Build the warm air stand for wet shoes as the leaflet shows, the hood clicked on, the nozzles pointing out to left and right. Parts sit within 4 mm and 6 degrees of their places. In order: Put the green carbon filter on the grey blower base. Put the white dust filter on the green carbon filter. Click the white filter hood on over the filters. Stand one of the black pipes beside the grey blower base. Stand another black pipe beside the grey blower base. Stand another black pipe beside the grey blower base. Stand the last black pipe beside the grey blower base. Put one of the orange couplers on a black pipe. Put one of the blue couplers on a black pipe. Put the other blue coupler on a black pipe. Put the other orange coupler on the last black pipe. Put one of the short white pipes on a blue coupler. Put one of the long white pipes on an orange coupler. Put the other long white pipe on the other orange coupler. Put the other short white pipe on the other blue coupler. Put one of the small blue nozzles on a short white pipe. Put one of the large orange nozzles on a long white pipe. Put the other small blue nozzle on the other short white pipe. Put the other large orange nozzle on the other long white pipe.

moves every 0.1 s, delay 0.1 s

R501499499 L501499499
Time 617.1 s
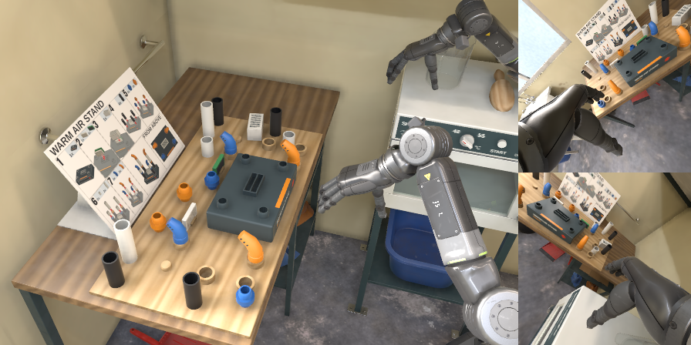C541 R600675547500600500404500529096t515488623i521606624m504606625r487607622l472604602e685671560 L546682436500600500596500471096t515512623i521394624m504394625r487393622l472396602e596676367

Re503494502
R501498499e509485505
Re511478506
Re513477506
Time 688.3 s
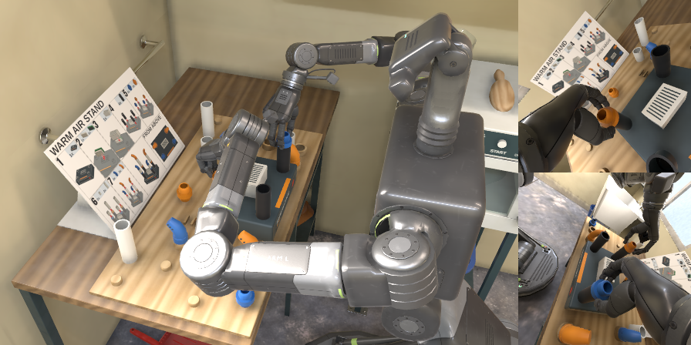C541 R514704522501600499447500415038t514520624i524574625m505573625r490543555l478542551e599660562 L474704485501600500577500436038t515480624i524426625m506427625r490458556l478458551e477677393

R500482499t501493500i500506500m500507500r500499502l500499501 L500479498t500507500i500493500m500493500r500501502l500501501
R499476498t501494500i500506500m501506500r500498506l501497503 L501472497501501500500t500506500i500495500m500494500r500503503l501502505e496482501
R494477497500501500500t501497500i500503500m501503500r500499504l500499504 L503472491501502500500i499498500m500497500r500502506l500501503e495484496
R488484496500502500500r500497504l500499503 L505479481500504500500t501501500i499501500r500501504l501502503
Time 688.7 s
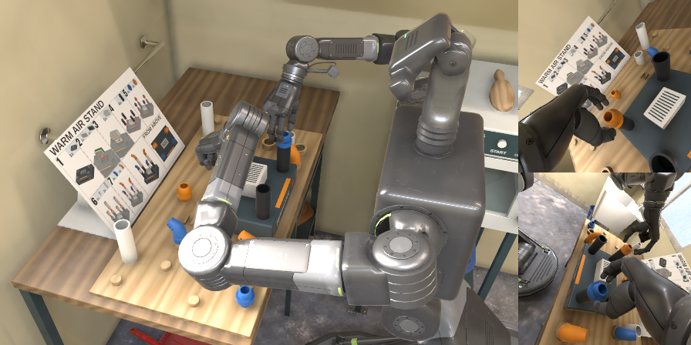C541 R514698523501600499447500415050t515515624i523579625m506579625r490542558l478540552e598660562 L474697485501600501577500436049t514485624i524420625m506421625r490459558l478459553e477673394

R476493494501505500500i500499500r500499505l500501504e477503502 L507491469500507500500l501502503
R466500492501508500500 L509503459500510500500r500500502
R457507490500510500500r500501503 L511514451500512500500t500499500r500500502
R453513489500511501500r500500502l500500501 L513521449499514500500r500500502l500500502
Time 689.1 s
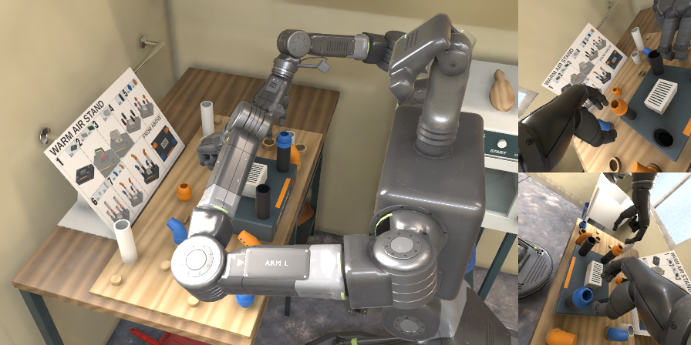C541 R505694521501600500441500419050t515514624i523579625m506579625r490540564l478540557e589661563 L477692474500600501571501429050t515486624i524421625m506421625r490460562l479462557e475673384

R451517489501512501500 L513525450499514500500r500500502
R451518489501513501500l501498502 L513527451499514499500r500500502
R452520489500513501500 L513529451500514499500l500499501
R453522490500513501500l500499501 L513530452500514500500
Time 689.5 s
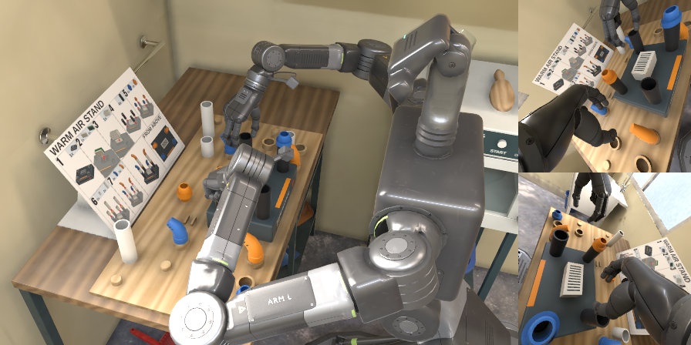C541 R485701516501600500429500430050t515514624i523579625m506579625r490540566l479540559e572666561 L482702454500600500556500417049t515485624i524421625m506421625r490460565l479462559e477681360

R453524490501513501500 L512532453500514500500
R453524490501513501500e463509484 L512532454500513500500e530501440
R454526490501513501500e464509482 L511532456500513499500
R456527491501513501500e465511480 L510530461500511499500
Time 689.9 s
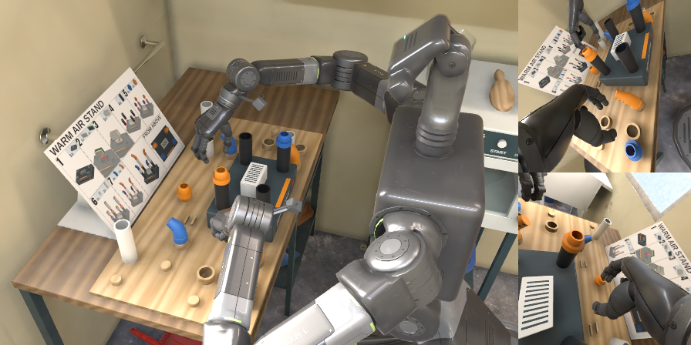C541 R466710512501600500417501444050t515514624i523579625m506579625r490540566l478539560e556671555 L487715435499600500539501408049t515485624i524421625m506421625r490460566l479461560e488684335

R461529492501512501500e469512480 L508526470500508500500
R467528493500510501500 L506521480
R477524496500507501500 L503513490
R487521498 L502508497
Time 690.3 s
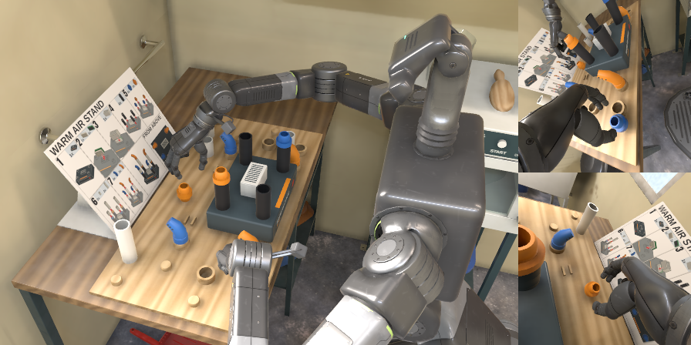C541 R449721509501600500409501458050t515514624i523579625m506579625r490540566l478539560e543675547 L490726422499600501528501404049t515485624i524421625m506421625r490460566l479461560e499682320

R495514500 L501503500499500500500
R499508500
hold
hold
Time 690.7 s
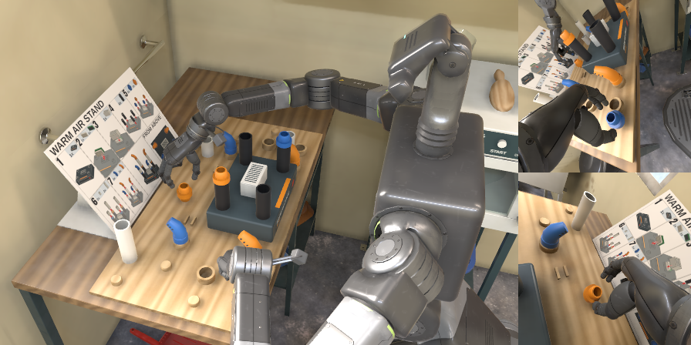C541 R445728508500600500408500460050t515514624i523579625m506579625r490540566l478539560e540678544 L490729421500600500527500404049t515485624i524421625m506421625r490460566l479461560e500683319

hold
hold
R501499501
R502499501 L501499501
R502499501
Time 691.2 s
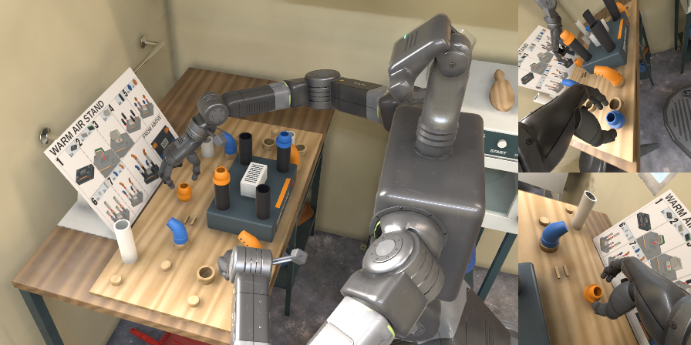C541 R445728508500600500408500460050t515514624i523579625m506579625r490540566l478539560e541678544 L490729421500600500528500404049t515485624i524421625m506421625r490460566l479461560e500683319

hold
hold
R500502500 L501501500
R500506501 L500505501
R500512500 L500512501
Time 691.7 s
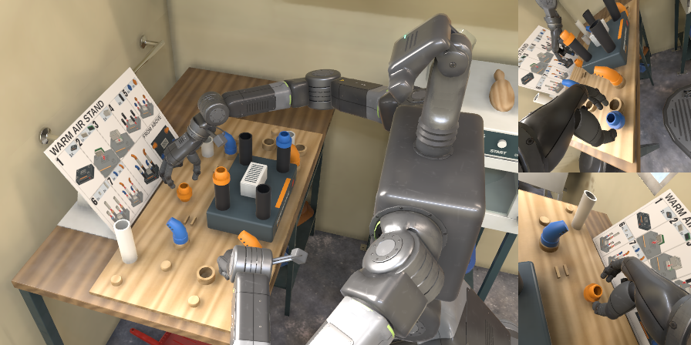C541 R446729508500600500408500460050t515514624i523579625m506579625r490540566l478539560e541678544 L490729421500600500528500404049t515485624i524421625m506421625r490460566l479461560e500683320

R500516500 L501517501
R500518500 L502518500
R501516501t500503500i500497500m500497500 L501516500501500500500t500497500i500503500m500502500
R501511500t500508500i500492500m500492500 L501511500t500492500i500508500m500508500
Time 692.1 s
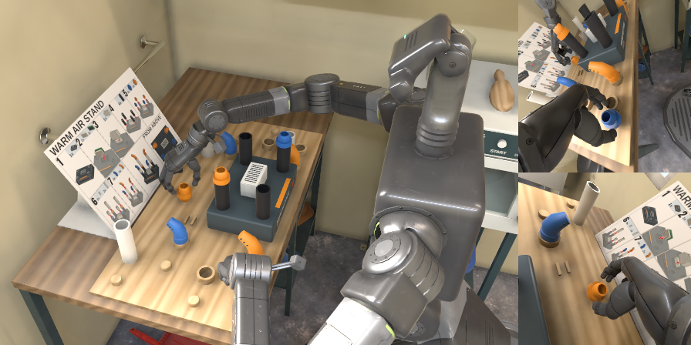C541 R445735508500600500408500460050t515514624i523579625m506579625r490540566l478539560e541681543 L490735422500600500528500404049t515485624i524421625m506421625r490460566l479461560e501686320

R501505500t500512500i500488500m500488500 L501506500500500500500t500488500i500512500m500511500
Rt500508500i500492500m500493500 Lt500496500i500505500m500505500
R501501500t501509499i500496499m500498499r500501499l501500499 Lt501490498i500503499m500503499l500500499
R501501500t502524493i499491497m500492496r500500497l501501498 Lt502476493i499509497m500509496r500500498l500500497
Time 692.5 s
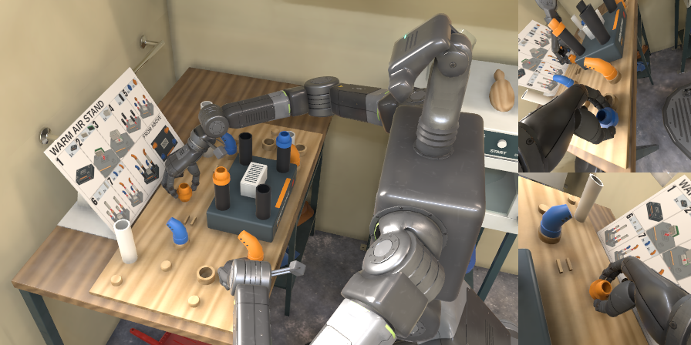C541 R445738508500600500408500460037t515519625i524572626m506571626r490540566l478539560e541683542 L490738422500600500528500404037t515480625i524428626m506428626r490460566l479461560e502687320

Rt504537487i498484495m499486494l501500497 Lt504463486i498516495m500516493r500500497l501500497
Rt504535487i498482495m499485494r500500497l501500497 Lt503465487i498518495r500500497
R501499500t503533489i498479495m500483495r500500497 Lt503464487i498521495m500518494r500500497l501499498
R501496500t504535487i497477494m500482494r500500497l500500498 L501496500t503465487r500500497l501499498
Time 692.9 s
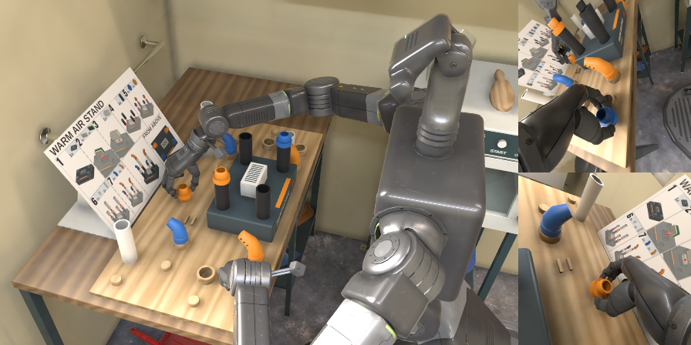C541 R445738508500600500408500460034t515523624i524573625m505571625r491540563l479539557e541683542 L490738422500600500528500404035t516477624i524427625m506428624r490460563l479461557e502687320

R501491500t503529490i497481495m500486495r500500497l500500498 L501490500r500500497l500500498
R501481500t503526492i497484496m500488496r500500497l500500498 L501481501i497521494r500500497l500500498
R502472501500501501500r499500497l500501498 L502473504
R504462502500503501500r499501498l500501498e503481509 L503467512500498500500m499519493r500499498l500499498
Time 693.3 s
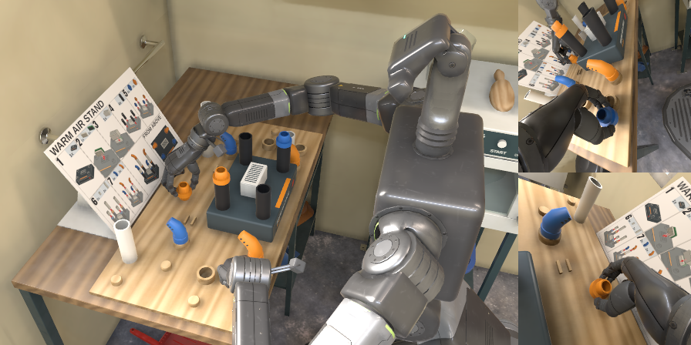C541 R445736508500600500408500460034t515522624i524573625m506570625r491540559l479539554e541682543 L490735422500600500528500404034t515477624i525428626m507427625r491460559l479460554e501686320

R509457505500505500500 L505464522500496500500
R517453508500506500500 L507462532500494500500
R525454512500507500500t502530490i498482495m500487495r500501499l500501499 L509462540500493500500t504464486i497519494r499499499l500499499
R531457515500507500500t503534488i498480494m500485494 L510462544500492500500
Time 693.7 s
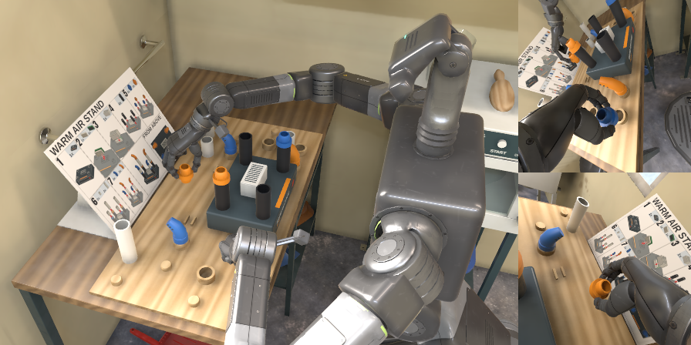C541 R449719510500600500406500466034t516522624i524573626m506570625r490540558l479540552e544674548 L492721430500600500532500405034t515477624i524429626m506428625r491459558l479459552e493686329

R536463517500507499500t503537486i497478494m500483494r500501499 L510464545500492501500e468494566
R539468519500508499500r500502499l500501499 L510466545500492501500r500499499
R542472521500508499500 L510468546500492500500
R544476521499507500500 L510470547500493500500
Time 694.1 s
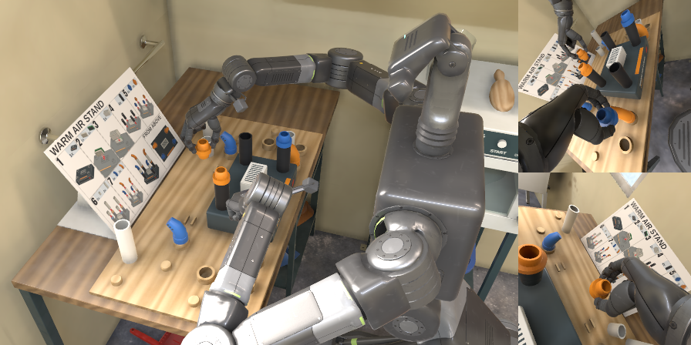C541 R462704517500600501403500476034t515523624i524573625m506570625r490542556l478541551e556667556 L495707448500600500543500410034t515477624i524429625m506428625r490459557l478458551e480684355

R545480521499507500500 L510472547500493501500
R542486519500507499500 L510477544500493501500e495477558
R537491517500505499500 L509484539500494500500e497471546
R528497512500503499500 L506495529e500480530
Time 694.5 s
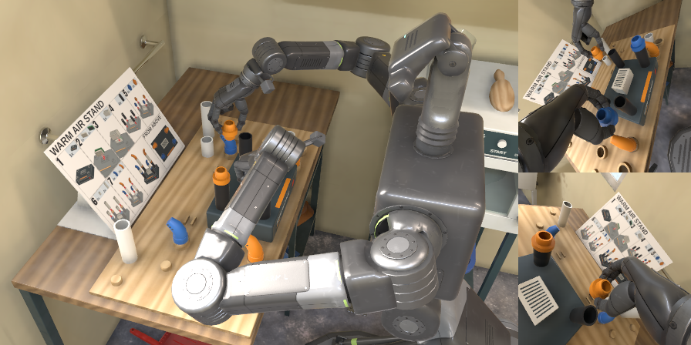C541 R480696527499600500401499487034t515523624i524572626m506570625r490543556l478542551e574663562 L499696468500600500552500414034t515477624i524429625m506428625r490458556l478458551e476677382

R519501508t503530490i498482495m500487495 L504503519e502494518
R510503502t503526492i498484496m500489496 L502506509
R504503500 L501505502
R501502499
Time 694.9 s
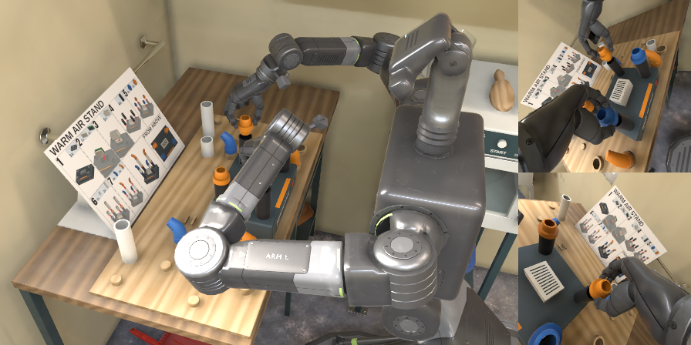C541 R488696531500600500401500489034t515522624i524573626m506570625r490543556l478542551e584662563 L501696477500600500554499416034t515477624i524429625m506428625r490458556l478458551e476672391

hold
hold
hold
hold
L500499498500499500500
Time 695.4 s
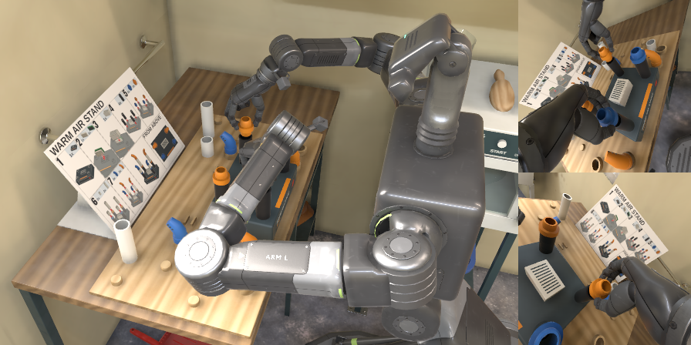C541 R488697531500600500401500489034t515522624i524573626m506570625r490543556l478542551e584662563 L501697477500600500554500416034t515477624i524429625m506428625r490458556l478458551e476673391

R500498498
R499498497 L501499499
hold
hold
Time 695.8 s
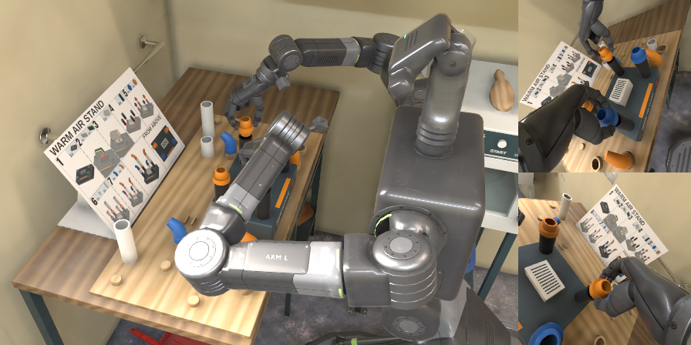C541 R488697531500600500401500489034t515522624i524573626m506570625r490543556l478542551e583662563 L501697477500600500555500416034t515477624i524429625m506428625r490458556l478458551e476673391

hold
R501500499 L500500499
R501502500 L501503498
R500504501 L501505498501500500500
R500504500 L501505498
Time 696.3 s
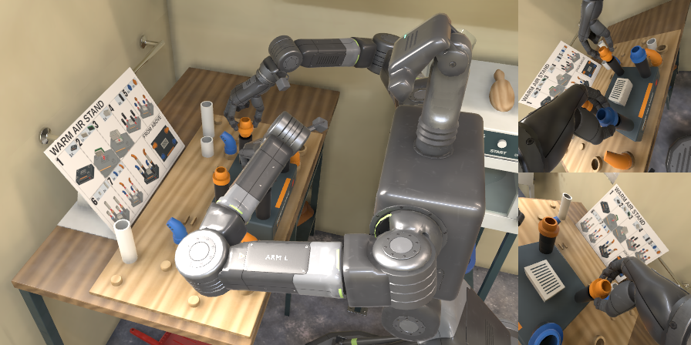C541 R488698531500600500401500489034t515522624i524573626m506570625r490543556l478542551e583662563 L501698477500600500555500416034t515477624i524429625m506428625r490458556l478458551e476673391

R500504499 L500505499
R501504499 L500505499
R501505499 L501505499
R501505499 L501505499
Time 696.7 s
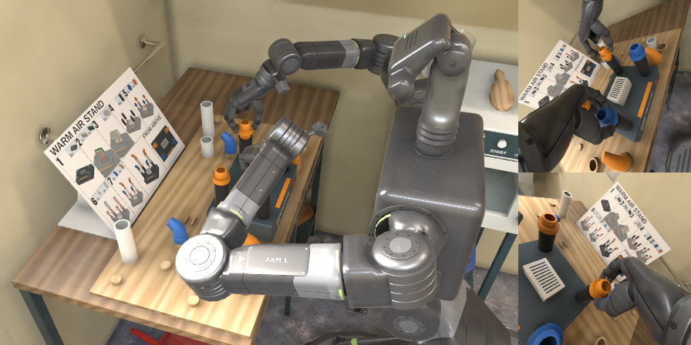C541 R488700531500600500401500489034t515522624i524573626m506570625r490543556l478542551e584663563 L501700477500600501555500416034t515477624i524429625m506428625r490458556l478458551e476675390

R500505499 L501505499
R500504499 L500505498
R500504498 L500505498
R501504498 L500505498
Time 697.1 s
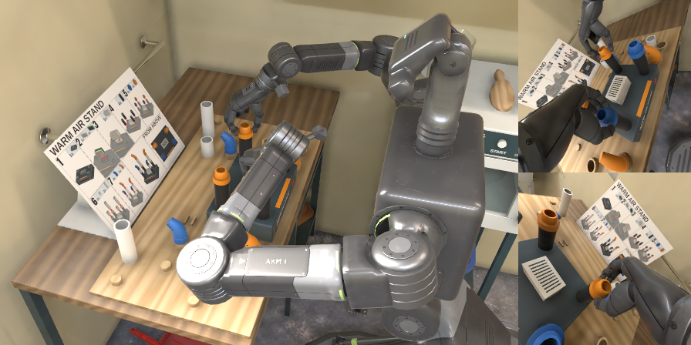C541 R488702531500600500401500489034t515522624i524573626m506570625r490543556l478542551e584663563 L501702477500600501555500416034t515477624i524429625m506428625r490458556l478458551e476677389

R501504498 L501504499
R501502499 L501502499
R501501499
Rt503530490i497481495m500487496
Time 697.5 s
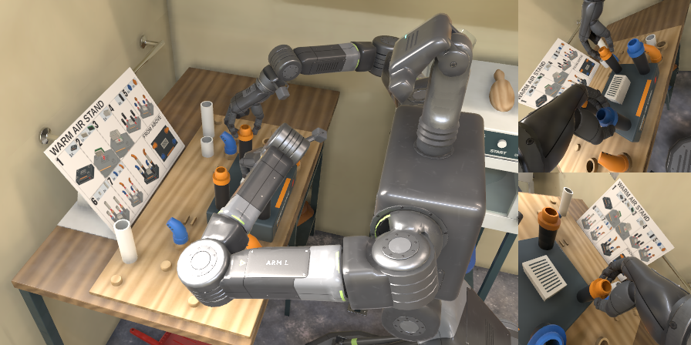C541 R488704531500600500401500489034t515522624i524573626m506570625r490543556l478542551e584664563 L501704477500600501555501416034t515477624i524429625m506428625r490458556l478458551e477678389

Rt503534488i497480494m500486495
Rt504535487i497479494m500485494 Lt504466487m500517494r500499500
Rt501518496i499490498m500492498 L501501499t502483496i498509498m500508498
R500499499t500499500i501500500m500500501 L500499499t500501500i500499500m500501500r500501500
Rt500499500i500501500m500501500 Lm500499500r500501500
Rt500499500i500502500m500502500 Lt500501500i500498500m500498500
R501496499t500499500i499502500m500502500 L501496499t500501500i500498500m500498500
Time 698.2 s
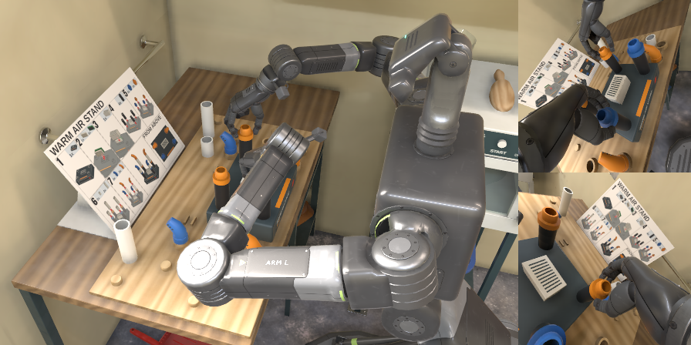C541 R488704531500600500401500489038t515520624i525574626m506571626r490543556l478542551e584664563 L501704477500600501555500416038t515480624i524427625m506427625r490458556l478458551e477678389

R501492499t500498500i500503500m500503500e502494501 L501492498t500502500i500497500m500497500
R501484499t500494500i499506500m500507500r500498503l500499501 L501484499t500507500i500494500m500493500r500501502l500501503
R501476498t500495500i500504500m500506500r500498506l501498505 L501477499t500505500i500496500m500495500r500501506
R497474502500502500500t500497500i500501500r500499504l500498504 L495476497m501498500l501503504
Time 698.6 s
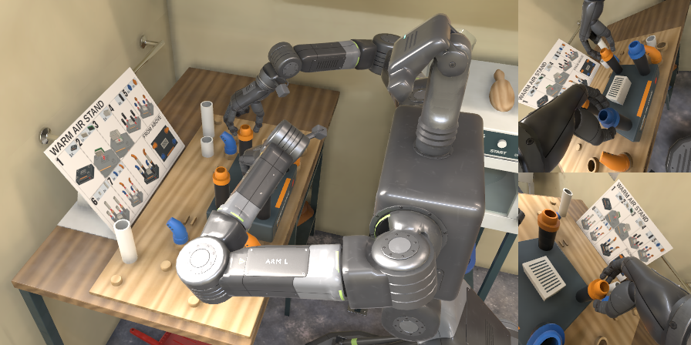C541 R488701531500600500401500489044t515517624i524578626m506575626r490542557l478542551e584662563 L501701477500600501555500416045t515483624i524423625m506422625r490459557l478459552e476676390

R491478507500506500500i500499500r500500502l501499506 L487480495500499500500m501501500l501502503
R483489514500510500500r500500502 L473488492500496500500r500500502l501501503
R477499520500515500500t500502500m500499500r500499505l501499504 L461493489500494500500t500499500i499501500r500500504l500500504
R474509524500518500500t500504500i500498500m500498500 L452499486500492500500t500498500e496496475
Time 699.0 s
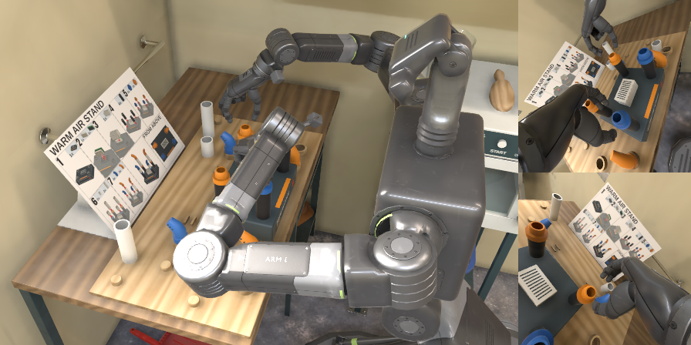C541 R484693534500600500400500497050t515514624i524579626m506579626r490541561l479540557e580661563 L495693476500600501557500418050t515486624i524421625m507421625r490460563l479461557e475672388

R474513524500519500500t501512498i499494499m500494498r500500501l500500499 L447503485500490500500t500491499i499504499m500504499r500500501l500500501
R475517523501519501500t500504500i500498500m500498500r500500501l500501500 L446506484500490500500t500498500i500502500m500503500r500500501l500500501
R476519522501520501500t500498500l500500501 L445507484500490501500t500492499i500504500m500504500r500500499l500500499
R477522521501520500500t499495501l500500501 L445508484500490501500t500503501i501500501m500500501r500500501l500500501
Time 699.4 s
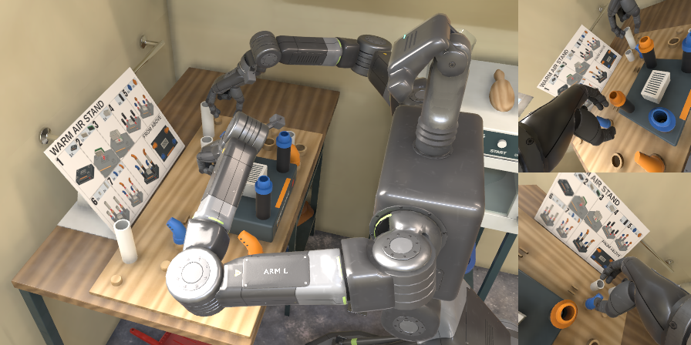C541 R474698544500600499403500522038t516522624i523575625m506575625r490540565l479539558e572663561 L475694470501600500567500425041t515480624i523424625m507424625r490460566l479461559e474671378

R479523520501519500500 L446509485500490501500
R480526519501519500500 L446511484500489500500i500498500
R481527518501519501500 L447512485501489500500t500501500
R483529515501519501500 L447512485501490501500l500500499e500499495
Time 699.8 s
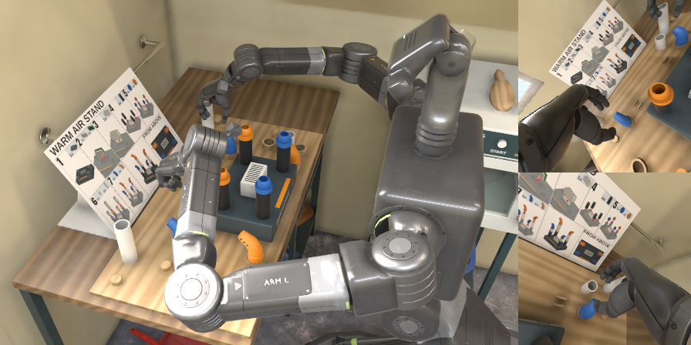C541 R464708553501600500412501548044t515518625i524576626m506576626r490540566l479539559e563667558 L452699464501600500577499436044t515482625i524424626m507424626r490460566l479461560e474673372

R486531513501519501500 L446513484500490501500
R490530509501515500500 L448513485500490501500
R494527505500509500500e489509493 L454514487500491501500
R498519502500504501500 L463512490500494501500
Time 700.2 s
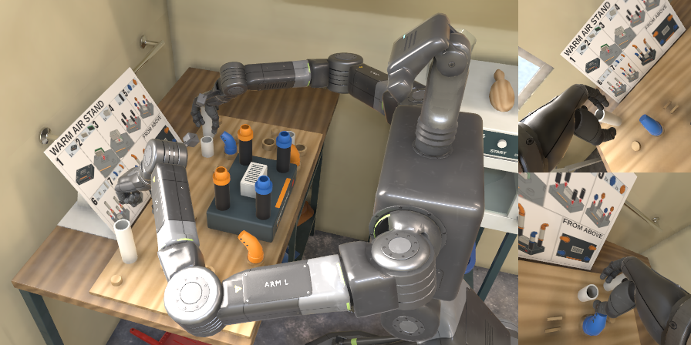C541 R458721559500600500427500568044t515517625i524576626m506576626r490540566l479539559e555673554 L430704458501600500585499448044t515482625i524423625m507424626r490460566l478461559e474673371

R500510500501502501500 L472511491500497501500
R501504499 L484509494
L494507497
L499504499501500501500
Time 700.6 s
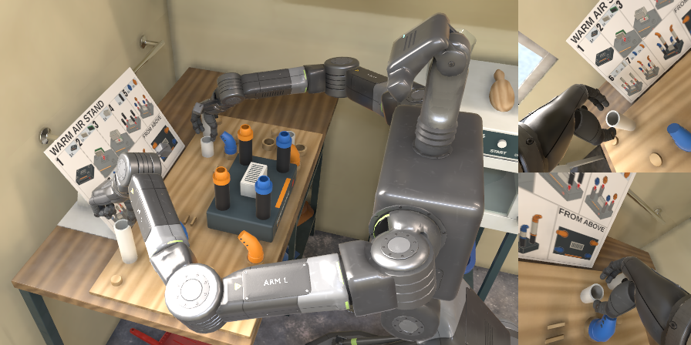C541 R457727560500600500430500571044t515517625i524576626m506576626r490540566l479539559e554674553 L417710454501600500588499452044t515482625i524423625m507424626r490460566l478461559e474674373

hold
L501499499
hold
hold
hold
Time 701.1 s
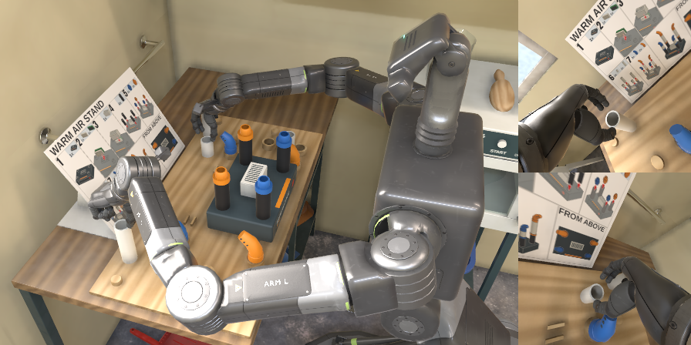C541 R457727560500600500430499571044t515517625i524576626m506576626r490540566l479539559e554674553 L417711454500600500588500452044t515482625i524423625m507424626r490460566l478461559e475675373

hold
L501499498
hold
L501499498
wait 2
R501503498
R502508498
R502514498
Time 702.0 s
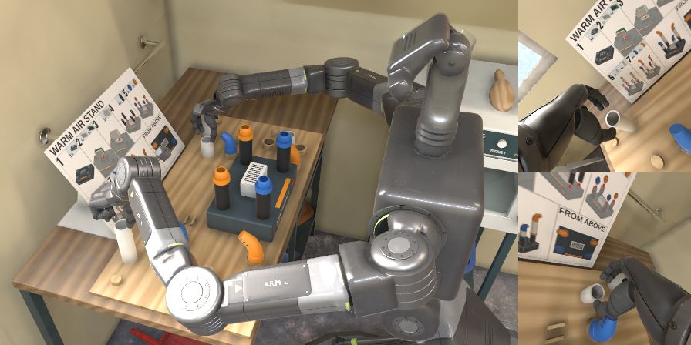C541 R457728560500600500430499571044t515517625i524576626m506576626r490540566l479539559e554674553 L417711454500600500588500453044t515482625i524423625m507424626r490460566l478461559e475675372

R501518499t500504500i500496500m500497500
R501515499t500509500i500491500m500491500
R501508499t500513500i500487500m500488500
R501503499500500500500t500505499i500497499m500498499
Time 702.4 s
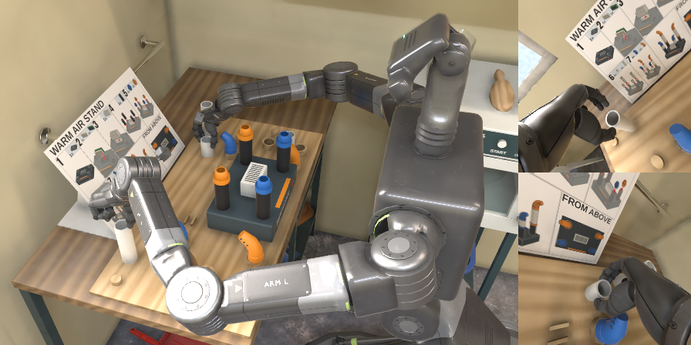C541 R457735560500600500430499571033t515523625i524571626m506570626r490540566l479539559e554677552 L417711454500600500588500453044t515482625i524423625m507424626r490460566l478461559e475675372

Rt502518495i498493497m500495497r500500498l500500498
Rt504531488i497486495m499489494r500500497
Rt505536485i498482494m499484493r500500497l501500497
Rt504534486i498481494r500500497
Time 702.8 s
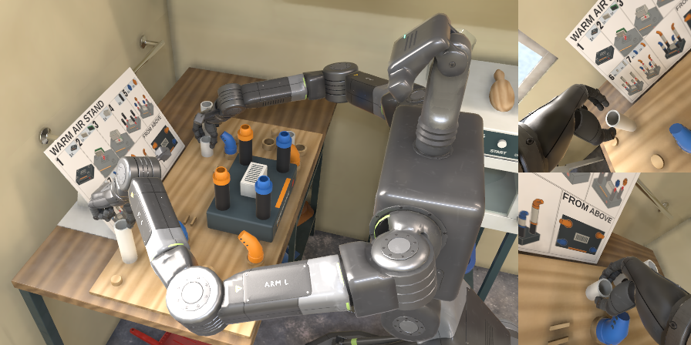C541 R457735559499600500430500571029t515526624i523571625m506569624r490540564l478539558e554678552 L417711454500600500588500453044t515482625i524423625m507424626r490460566l478461559e475675372

R501499499t504535486i498479494m500484494r500500497l501501498
R501496499r500500497l501501498
R501491499r500500497l500500498
R501480499500499500500l500500498
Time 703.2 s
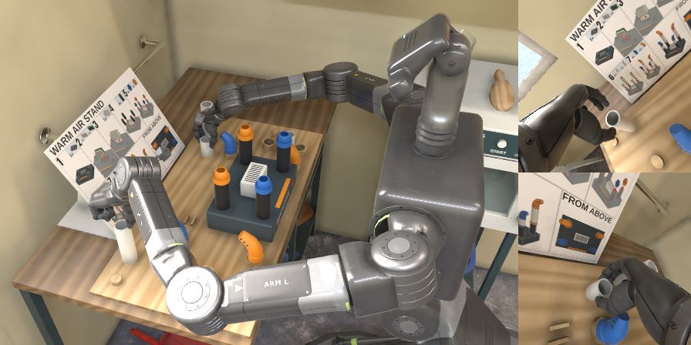C541 R457735559500600500430500571029t515526624i524570625m506569624r490540561l479540555e554678552 L417711454500600500588500452044t515482625i524423625m507424626r490460566l478461559e475675372

R501471497500498500500r500501497l500500498
R504463492500494500500e504484506
R507459485500489500500l500501498e509482508
R512459479500485500500
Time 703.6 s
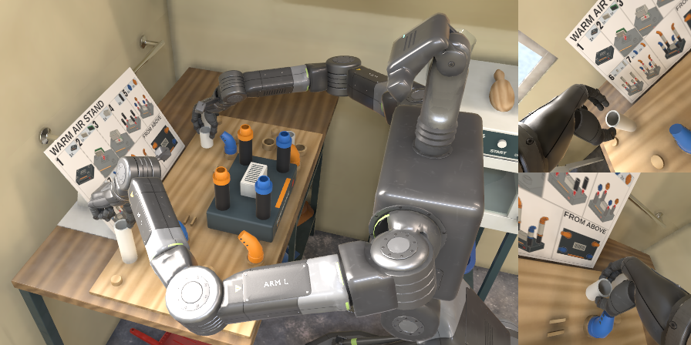C541 R458723558500600500426500567029t514526624i525570625m506569624r491541557l479540552e555674554 L417711454500600500588500453044t515482625i524423625m507424626r490460566l478461559e475675372

R515463472500482499500r499501499
R516468468500481499500
R517471466500481500500
R518474465499482500500t505535486r500502499l500501500
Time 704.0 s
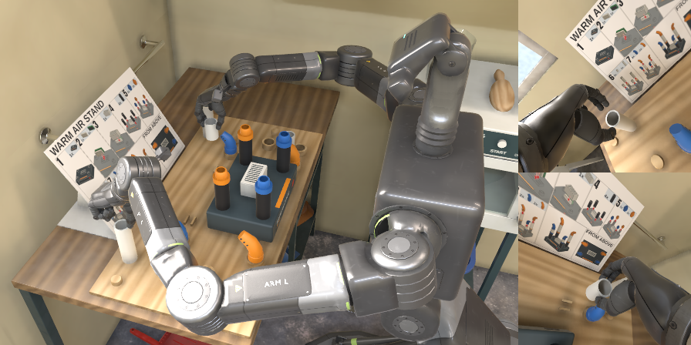C541 R463710548500600501413500550029t514526624i525570625m506569624r490541556l478541551e561668558 L417711454500600500588500453044t515482625i524423625m507424626r490460566l478461559e475675372

R519476463499481500500
R519478461500481499500
R519479461500481500500
R519480461499481500500
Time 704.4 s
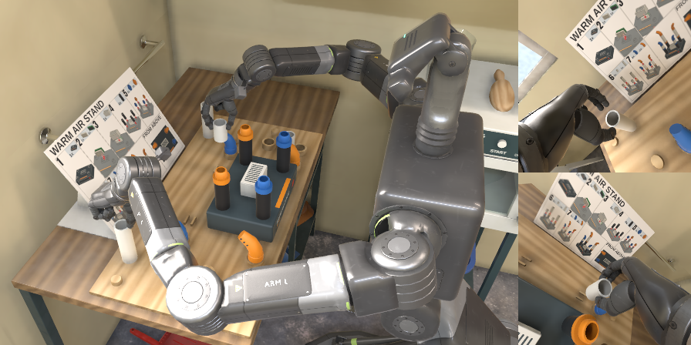C541 R472700532500600501402500522029t514526624i525570625m506569624r490543556l478542551e566665560 L417711454500600500588500452044t515482625i524423625m507424626r490460566l478461559e475675372

R521482461499481500500e506492502
R521483460500482499500e503492502
R520484459500482499500
R520485459500481500500
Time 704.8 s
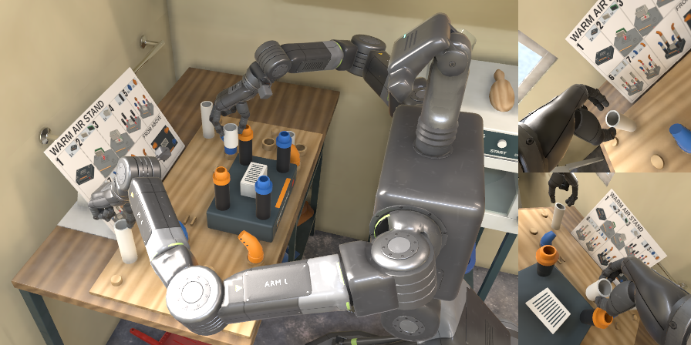C541 R480693517500600501400500496029t514526624i525570625m506569624r490543556l478542551e569662561 L417711454500600500588500452044t515482625i524423625m507424626r490460566l478461559e475675372

R521486459499481500500
R521487459499481500500
R521488458500481499500
R521489459500481500500
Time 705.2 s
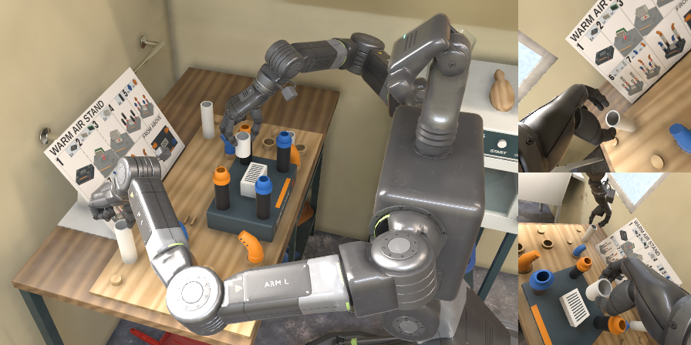C541 R489688500500600500405500470029t514526624i525570625m506569624r490543556l478542551e567661560 L417711454500600500588500452044t515482625i524423625m507424626r490460566l478461559e475675372

R521490459500482500500
R520492460499484500500
R519494463500486499500e483496495
R515497471500491499500t506535486e486497496
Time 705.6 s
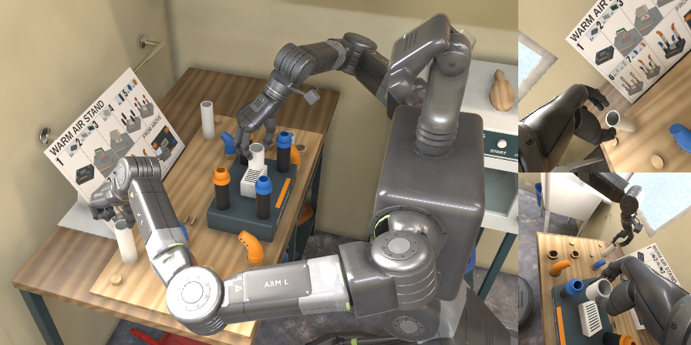C541 R497685484500600500415500448029t514526624i525570625m506569624r490543556l478542551e562660559 L417711454500600500588500452044t515482625i524423625m507424626r490460566l478461559e475675372

R512500478e489497496
R506502488
R503503495
R501503499499500500500
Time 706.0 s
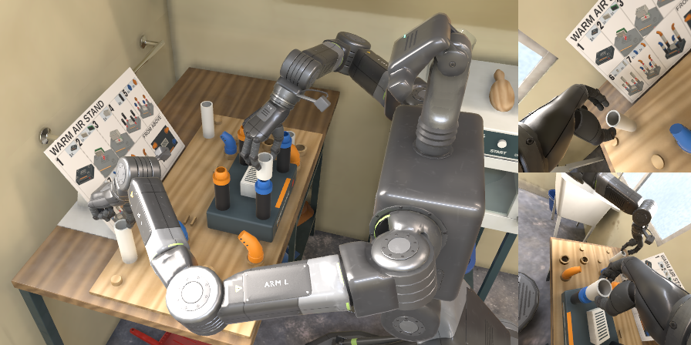C541 R501685477500600501418501443029t516526624i525570625m506569624r490543556l478542551e557659557 L417711454500600500588500453044t515482625i524423625m507424626r490460566l478461559e475675372

hold
R501499499
hold
hold
R500500500i496479493m500485495
